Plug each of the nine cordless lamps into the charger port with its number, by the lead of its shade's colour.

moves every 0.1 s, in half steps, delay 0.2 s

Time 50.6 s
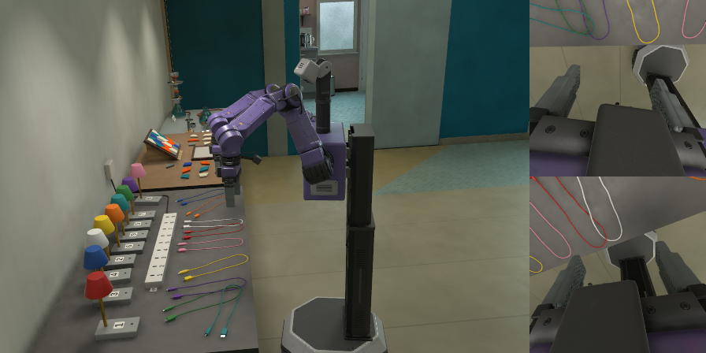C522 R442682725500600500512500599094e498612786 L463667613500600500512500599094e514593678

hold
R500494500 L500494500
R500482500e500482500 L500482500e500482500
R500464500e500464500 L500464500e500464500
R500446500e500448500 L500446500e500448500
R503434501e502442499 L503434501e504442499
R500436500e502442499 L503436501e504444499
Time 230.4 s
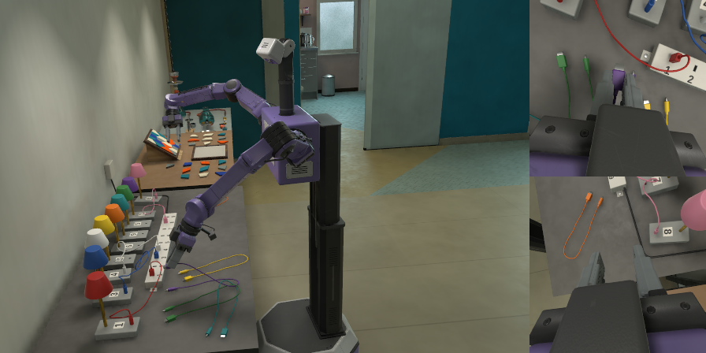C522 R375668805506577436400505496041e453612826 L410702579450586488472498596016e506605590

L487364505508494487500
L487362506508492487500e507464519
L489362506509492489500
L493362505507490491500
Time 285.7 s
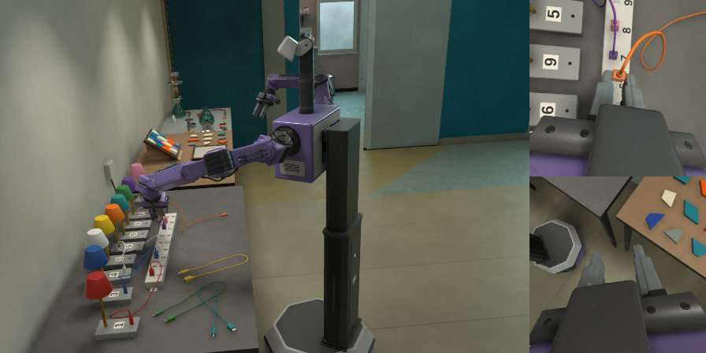C522 R479658878455577454424495565040e564612845 L381710679498579561600501501016e453633614

L499562496504494501500
L500532500
L501514502
hold
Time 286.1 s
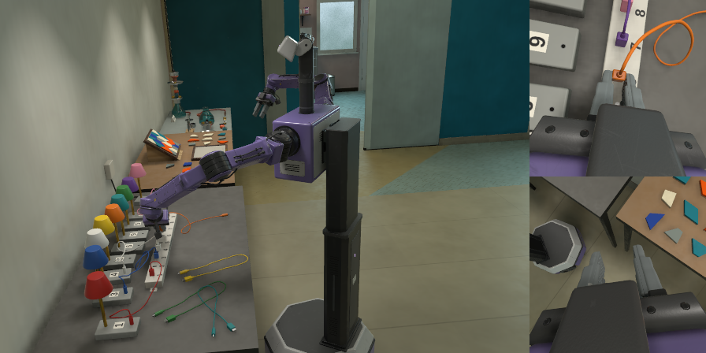C522 R479659878455577454424495565040e564612845 L380724677495576565600500508016e450636617

hold
L500500500
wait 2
L500502500
L500506500
L500508500
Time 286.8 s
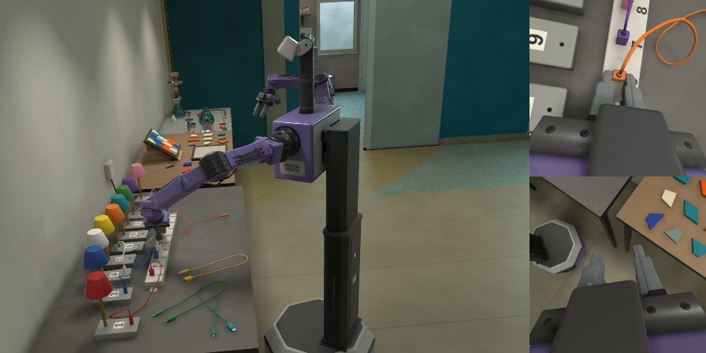C522 R479659878455577454424495565040e564612845 L380725677494576565600500509016e449637618

L500512500
L500514500
L500518500
L500522500
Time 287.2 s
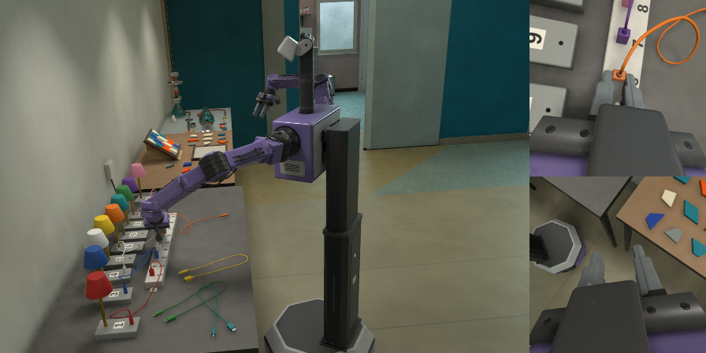C522 R479659878455577454424495565040e564612845 L380727677495576565600500508016e448637619

L499526498
L500530500
L500530500
hold
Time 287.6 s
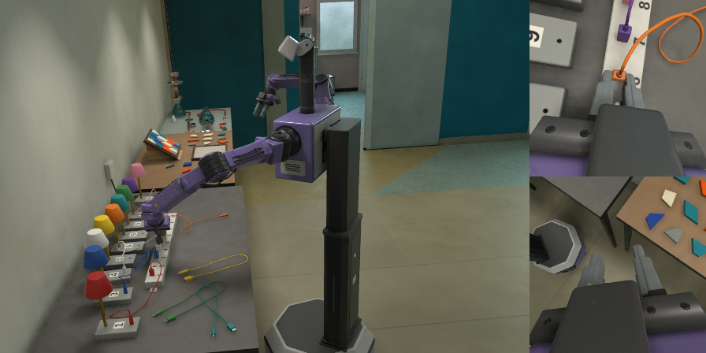C522 R480658878455576454424495565040e564612845 L380728677494575566600501509016e448638620

hold
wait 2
L501512497
L501506497496500499524
L500504500
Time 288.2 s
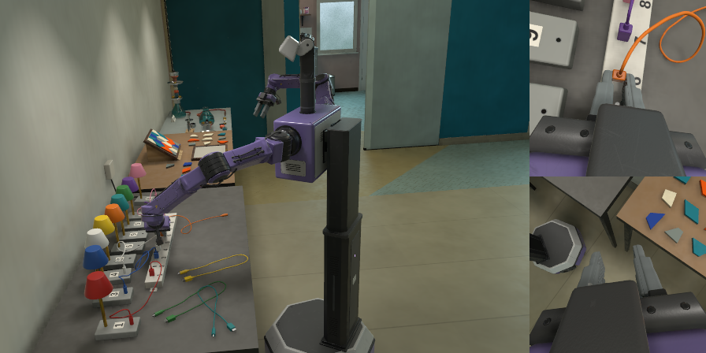C522 R480658878455576454424495565040e564612845 L380729677494574566600501509016e447639620

L498498501
hold
L504494499
L502480487
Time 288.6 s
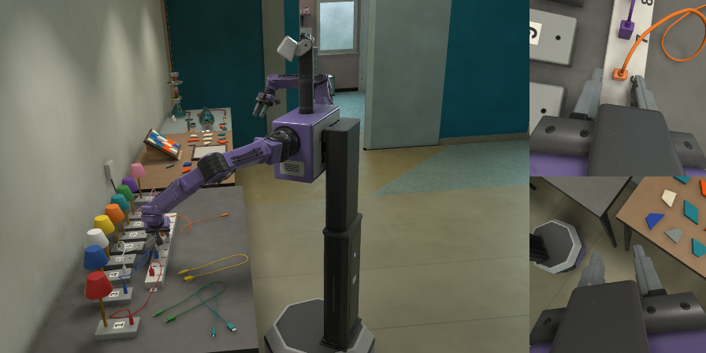C522 R479659878455577454424495565040e564612845 L380730677494576565600500509040e447638620

L502462470499500498500
L503430446500498494500
L506406432499496490500
L509388433496490482500
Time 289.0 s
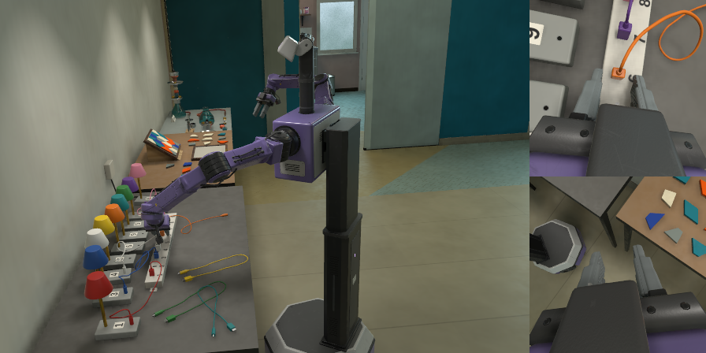C522 R479659878455577454424495565040e564612845 L380726674494576565600500509040e451637616

R502500499 L509386448493486473500
L508400474489482463500
L508420497488480460500
L507440519487478458500e479484514
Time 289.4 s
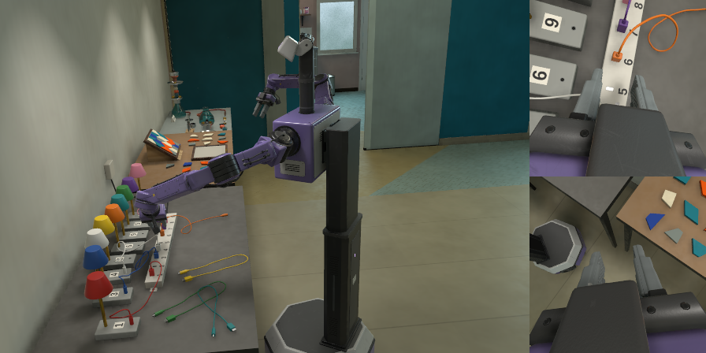C522 R479658878455577454424495565040e564612845 L381711665497577564599492513040e458636610

L509454533486476458500e476480521
L513466542486476458500e471476527
L516472547484476459500
L520476550482474460500
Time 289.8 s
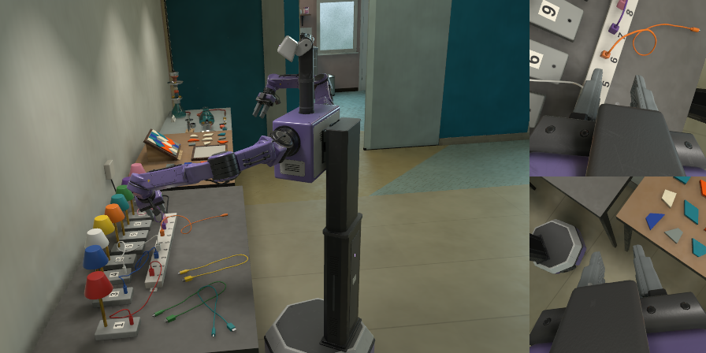C522 R479659878455577454424495565040e564612845 L383699666508581558592472527040e456634611

L525478553480474460500
L530480555479474463500
L534482556479474463500
L539484558479474465500
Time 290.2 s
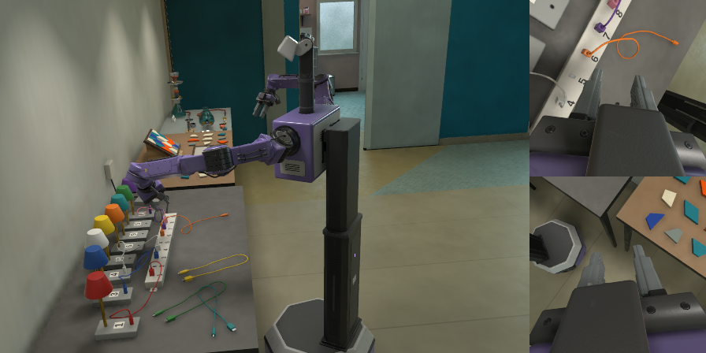C522 R479659878455577454424495565040e564612845 L386695675520584551576454545040e450628617

L546488560479472465500
L553490566477472465500
L558492571477472465500
L567494576477474464500
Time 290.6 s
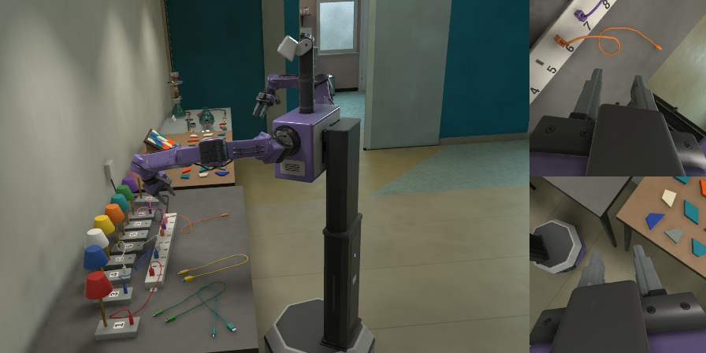C522 R479659878455577454424495565040e564612845 L392692684529584545561447559040e448624621

L572496579477474464500
L578498583477474464500
L580500584477474465500e481476543
L585504587477474465500e480480545
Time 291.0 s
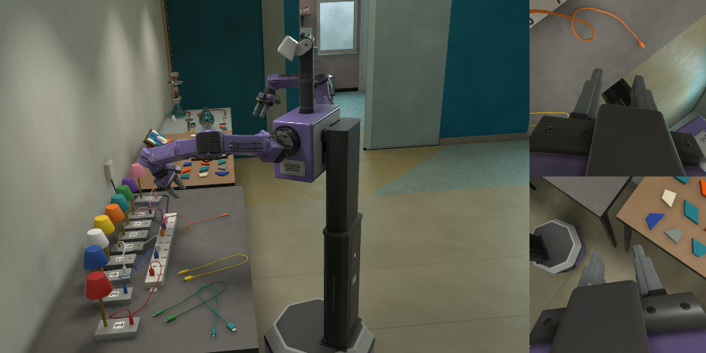C522 R479659878455577454424495565040e564612845 L404691697541583539536446576040e444617629

L585508587477472465500
L585512585479472465500
L579514583479472465500
L573520576479474463500
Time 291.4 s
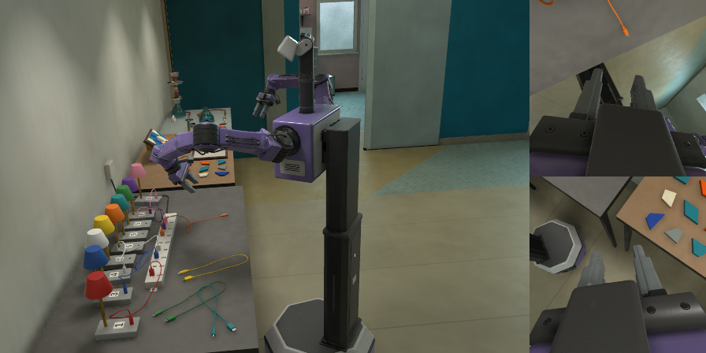C522 R479659878455577454424495565040e564612845 L416692710550579535517452586040e441615635

L567524570477474464500
L557530561477474465500
L549536551477472465500
L539542539477472465500e480530545
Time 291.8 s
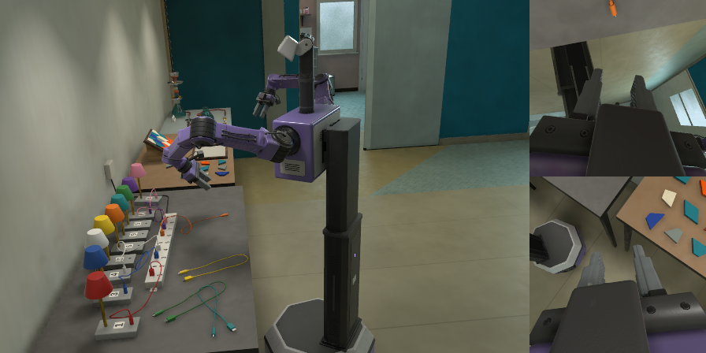C522 R479659878455577454424495565040e564612845 L428695723560573533494462592040e437613645

L532548531476474466500e480538545
L525562523474474467500
L519578519474476469500
L513598512478480474500
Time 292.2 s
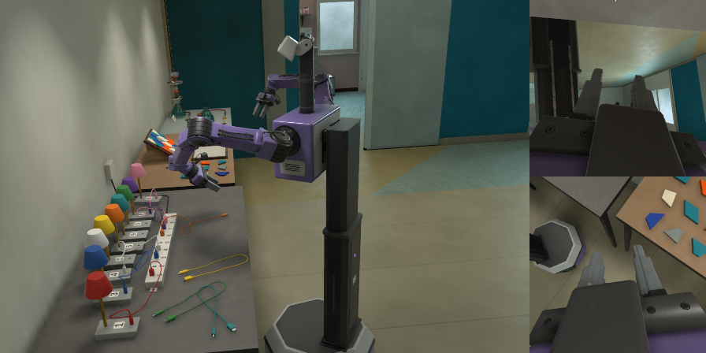C522 R479659878455577454424495565040e564612845 L436701730569564534474479594040e434617654

L507608508483484481500
L503594503489490487500
L502570499
L500538500
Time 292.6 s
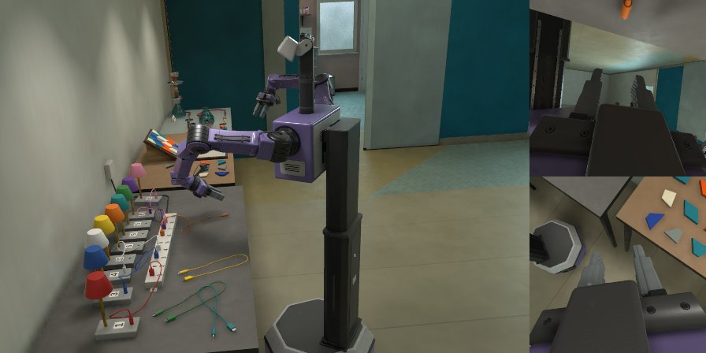C522 R479659878455577454424495565040e564612845 L438716733575557534461497592040e431627663

L499518498
hold
hold
L500500500
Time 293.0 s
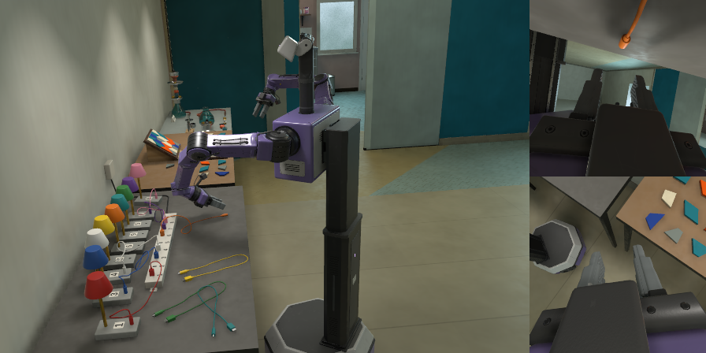C522 R479659878455577454424495565040e564612845 L438725733576556534458500591040e430634666

hold
L503510501501502502486
L508528506499504503500
L513546508499506503500
L513552508499506503500
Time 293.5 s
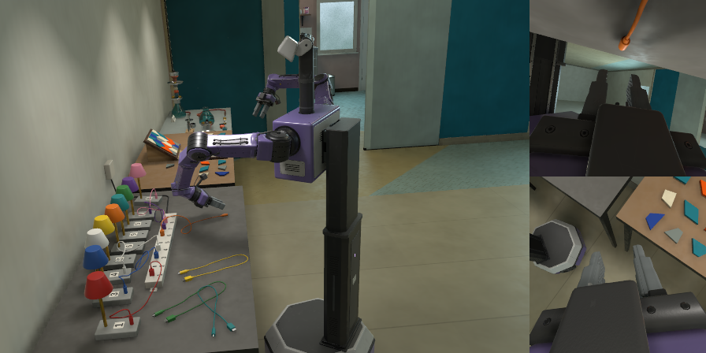C522 R479659878455577454424495565040e564612845 L438726733575556534459500591026e430634666

L510548505499504503500
L505538502
L500524500
L500514500
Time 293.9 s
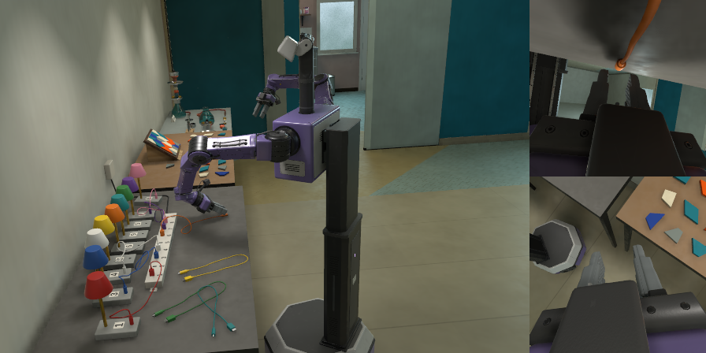C522 R479659878455577454424495565040e564612845 L440734735576557531462500592026e430639671

L500506500
hold
hold
L500500500500500500474
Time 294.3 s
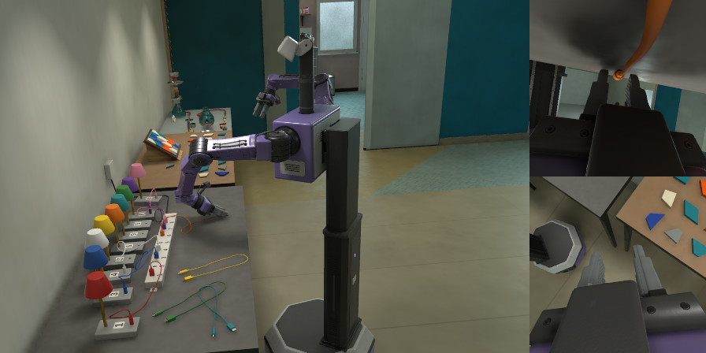C522 R479659878455577454424495565040e564612845 L440736735575558531462500592026e430641672

hold
hold
hold
hold
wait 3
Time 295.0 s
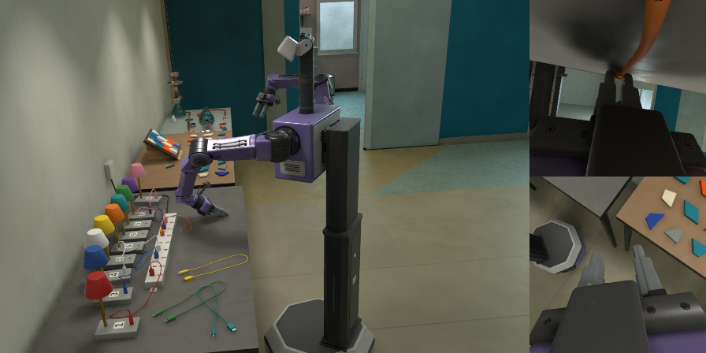C522 R479659878455577454424495565040e564612845 L440736735575558531462500592010e430641672

L499498498
L499484498
L499466498500502500500
L497442497499502503500e498458477
L494424496499504504500
L490420495500504506500
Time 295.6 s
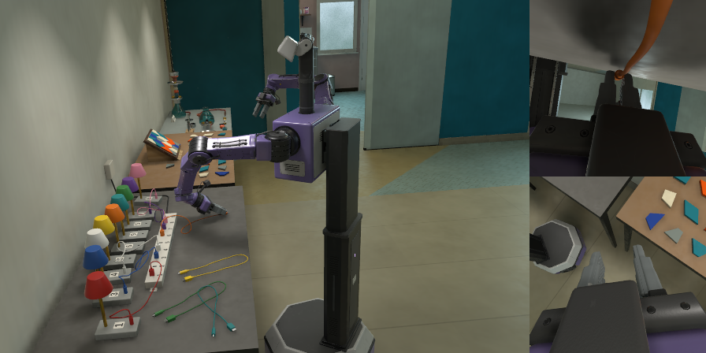C522 R479659878455577454424495565040e564612845 L440733734575558531462500592010e430639671

L490428495500506506500
L492452494
L497476497499504503500
hold
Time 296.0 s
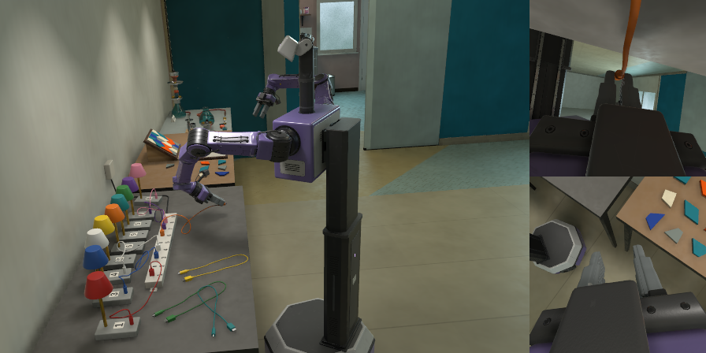C522 R479659878455577454424495565040e564612845 L439721734574561529464499593010e430630667

hold
hold
L492474496499502504500
L483448489499506511500
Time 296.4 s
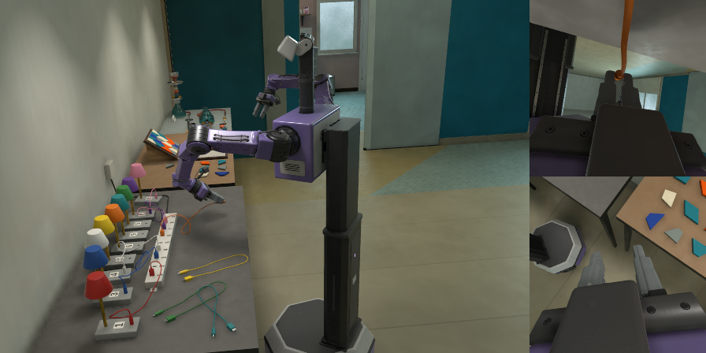C522 R479659878455577454424495565040e564612845 L439719733574561528465499594010e430627667

L469416479498512520500
L459400468497518527500
L447394457494522532500
L439398445493524534500
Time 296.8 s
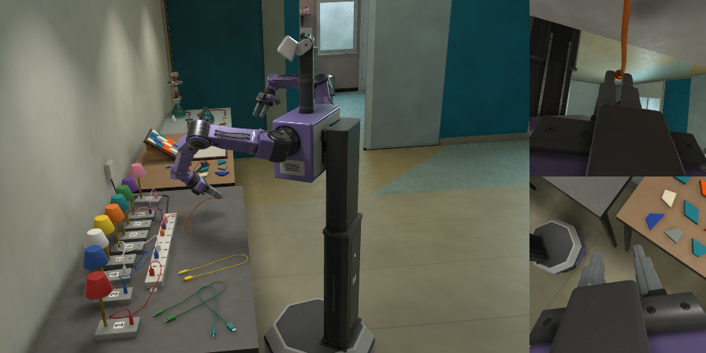C522 R479659878455577454424495565040e564612845 L435711731570566525469497595010e431621665

L431410431492524539500e537426460
L427422417491522541500e539434453
L421438407492520543500e538446445
L418452397492518543500e537456443
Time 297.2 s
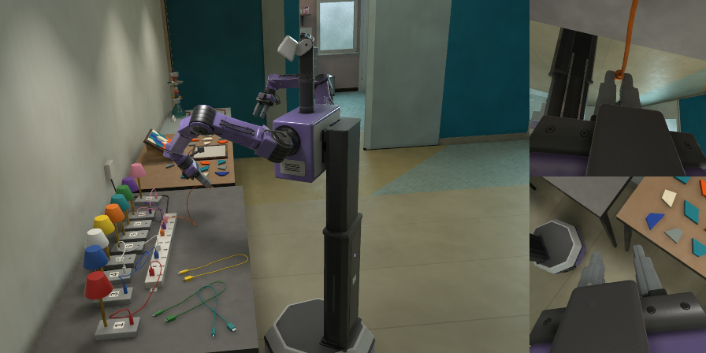C522 R479659878455577454424495565040e564612845 L425694722558580515482495598010e437607660

L411466391492516543500e536468439
L409478390492514545500e535478437
L404490389492512545500e533488438
L403498392495510546500e530496439
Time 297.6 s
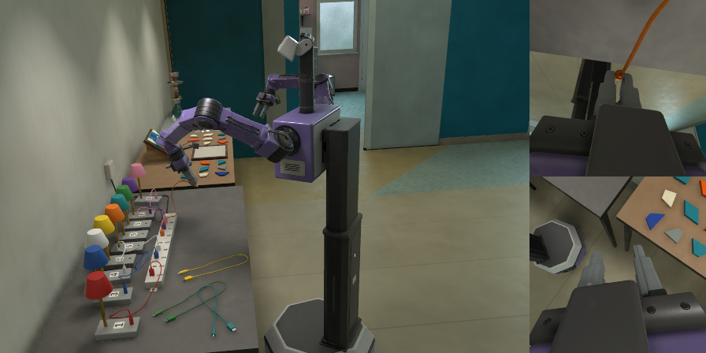C522 R479659878455577454424495565040e564612845 L410686704535594506494496600010e444598647

L402506394495510546500e528504440
L401510399496508548500e524510441
L403518404494506549500e521516446
L405522410496504548500
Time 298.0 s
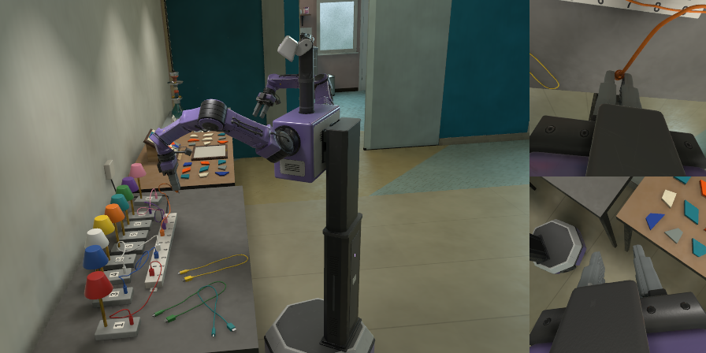C522 R479659878455577454424495565040e564612845 L396686689513599503499497600010e448598639

L410530419496504548500
L416534428496502550500
L421544438496498550500e505520473
L424550446496494550500
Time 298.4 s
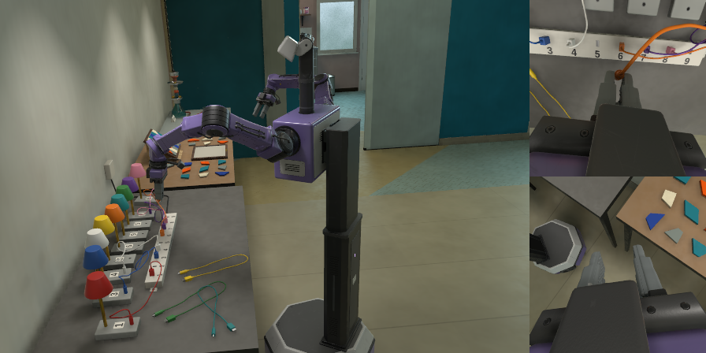C522 R479659878455577454424495565040e564612845 L379690673483599500502500600010e452601630

L429564455497492547500
L434578462499490547500e474516522
L445598470499488540500e461528533
L457614479501490534500e452550532
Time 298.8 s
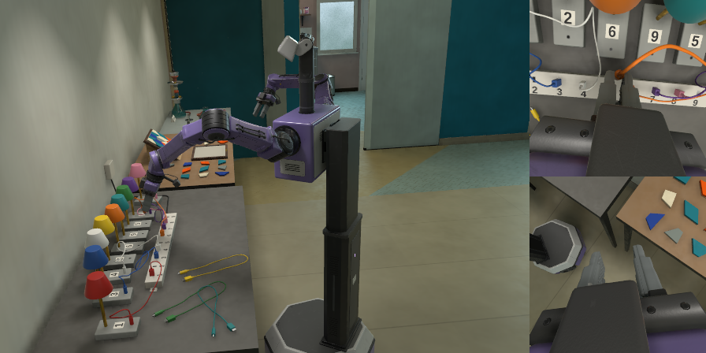C522 R479658878455577454424495565040e564612845 L368698666460592497498502600010e451603628

L473620488502492525500
L483616493503496516500
L494592496
L499566496501498504500
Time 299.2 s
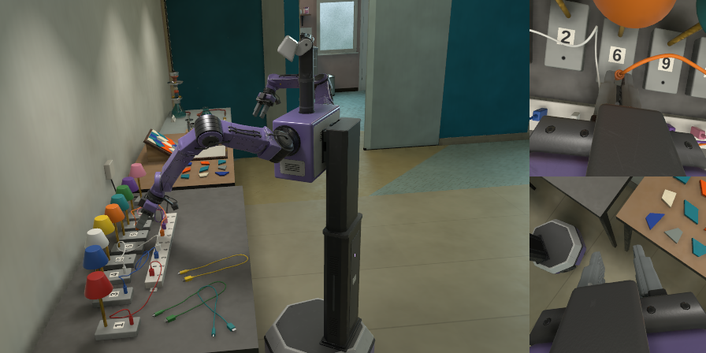C522 R479659878455577454424495565040e564612845 L361716662445583495492501600010e444610633

L501536497
hold
hold
hold
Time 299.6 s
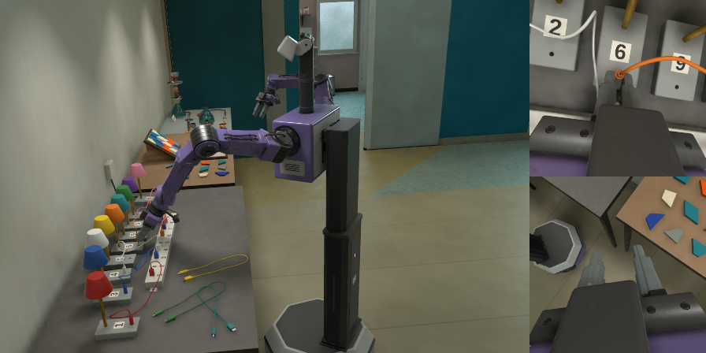C522 R479659878455577454424495565040e564612845 L361726662443582495491500600010e440619634

L498504501
L498508501
L498510501
L500512500
L500514500
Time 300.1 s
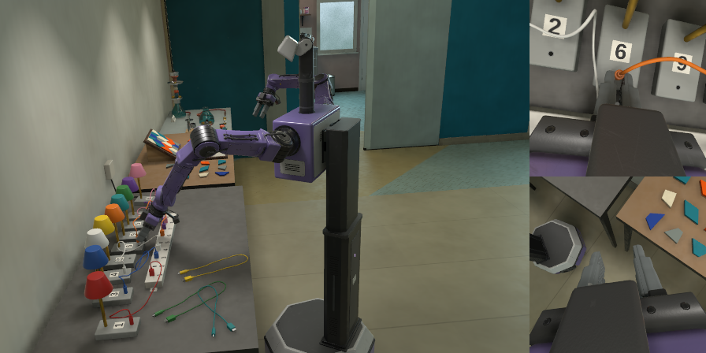C522 R479659878455577454424495565040e564612845 L361727662443582495491500600010e440620635

L500516500
L500522500
L500526500
L500532500
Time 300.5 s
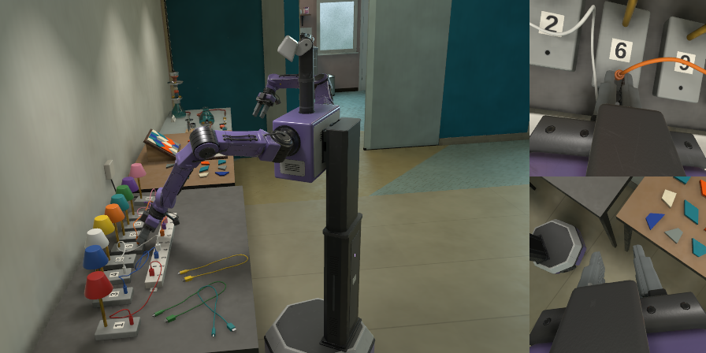C522 R479659878455577454424495565040e564612845 L361729662442582495491500600010e439621635

L500534500
L499534498
hold
hold
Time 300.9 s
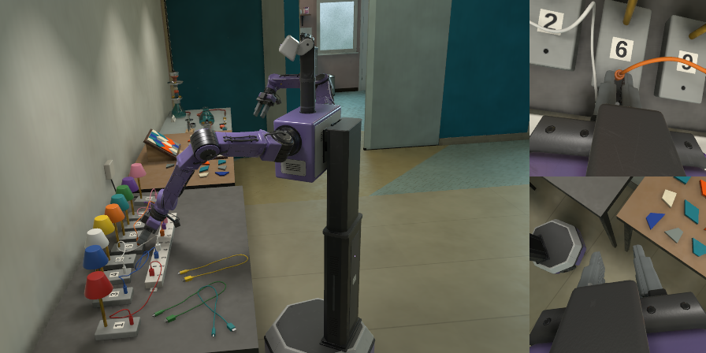C522 R480658878455576454424495565040e564612845 L361731662441580494491500600010e439623635

hold
hold
L500514500
L500504500502502493530
L500502500
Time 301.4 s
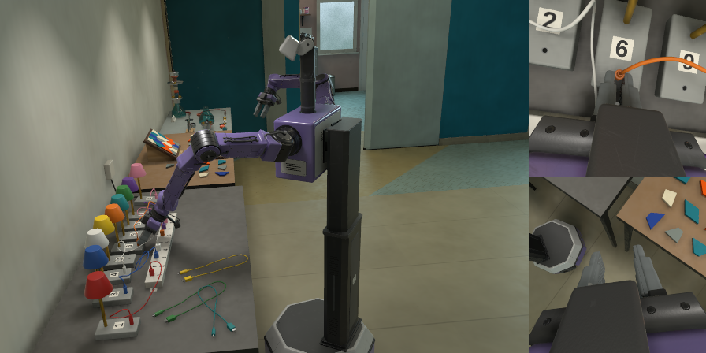C522 R480659878455576454424495565040e564612845 L361731662440580494490500600010e439624635

hold
hold
L500496500500500500500
R501504497506496500500 L511480501
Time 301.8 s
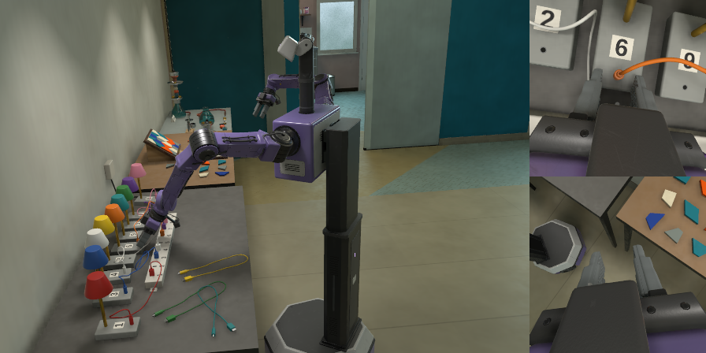C522 R479659878455577454424495565040e564612845 L361731662443582495491500600040e439623635

R500508494513490502500 L527458503
R500514487521482505500 L547428507497502499500
R498518482528478507500 L559402511495506498500
R494522477533474510500 L561386517489514493500
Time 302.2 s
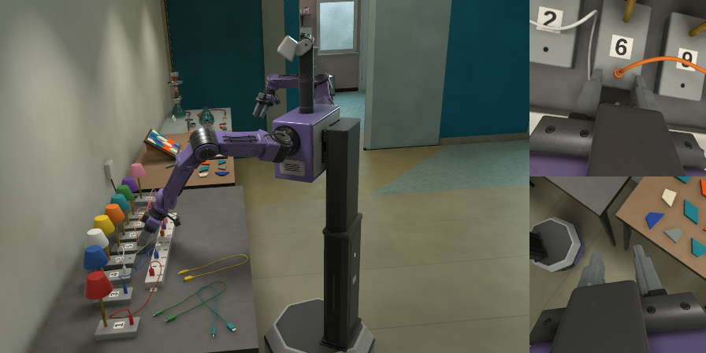C522 R479659878456578455423493563040e565612845 L362729662443582495491500600040e440621634

R489524474536474511500 L555380519484522491500
R482526472536472511500 L535392522478530486500
R477526470536474511500 L516410522476534485500
R474526467536474513500 L497430522477538483500
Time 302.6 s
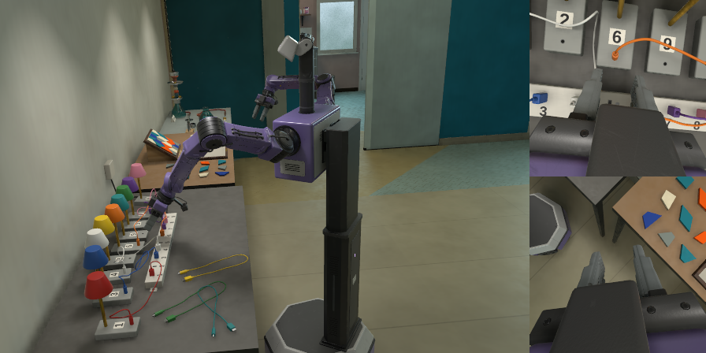C522 R478662874458583463416480550040e569613845 L371712665444583495498504600040e448608628

R469526466536476513500 L486446522479540482500e508474518
R468526462536476513500 L482456521481542483500e503498497
R465526459536476513500 L481460519486544484500
R462524456536476513500 L483462519488546485500
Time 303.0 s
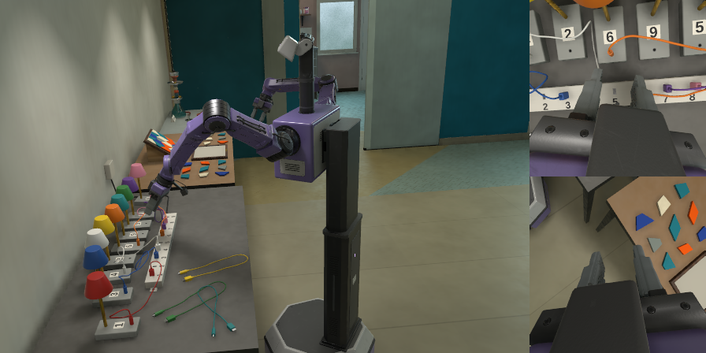C522 R474667869457587476411464529040e573614845 L372698669452587495522518596040e452597633

R459522455536476513500 L487464517493546486500
R456520452539476514500 L491462516497548486500
R453518449539478514500 L494462513500548487500
R449516446539478514500 L497462510505548490500e510544454
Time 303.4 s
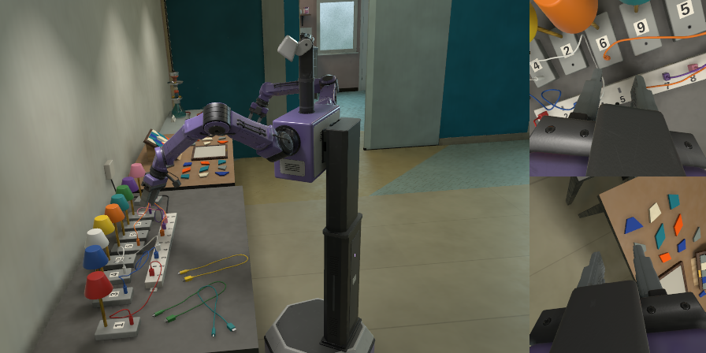C522 R468671863454588486411455511040e573614845 L370692671458591500544521587040e452600630

R448514442538478512500 L501464508507548491500e510546456
R446514441536480513500 L505466507510548492500e510548456
R448512442534480512500e457464492 L504468505511548494500e511544464
R456508454527486510500e461470490 L506470504511548496500e508542468
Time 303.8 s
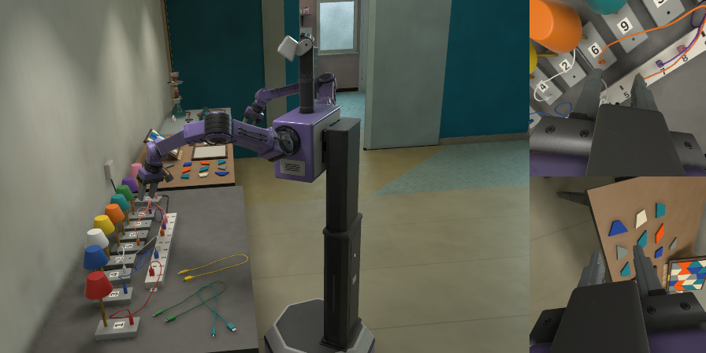C522 R460674854448586499415449489040e570611844 L369686673466593512567516572040e454606623

R469506466519490506500 L509472501511548496500e507542472
L511470501512546498500
R493502492 L513472500514546497500
L513472502516546497500
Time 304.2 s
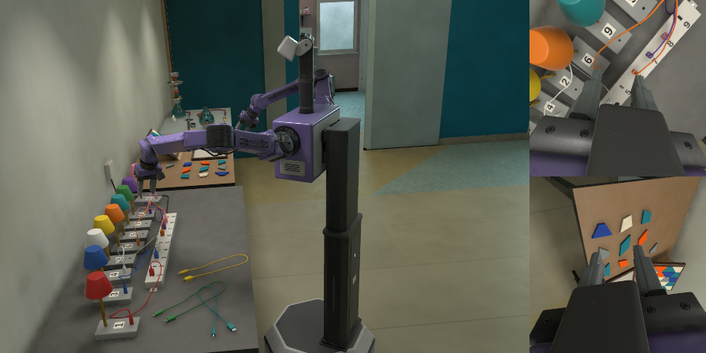C522 R452676846444582509420448472040e564605842 L370681674474593526585509552040e455613618

R500500500 L513474502516546497500
L513474502518546496500
L513476502517546494500
L513476502518546492500
